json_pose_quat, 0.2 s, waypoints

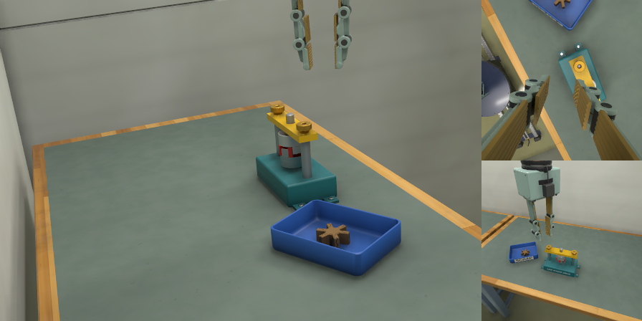R 735 0 269, 0 0 -100, 85 -53 0, 42. Camera 1197 1045 510, -25 -90 -35, -95 30 -10
{"arm": {"position": [0.735, 0.000, 0.269], "rotation": [0.000, 0.874, 0.486, 0.000], "gripper": 0.042}}

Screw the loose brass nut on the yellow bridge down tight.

{"done": true}
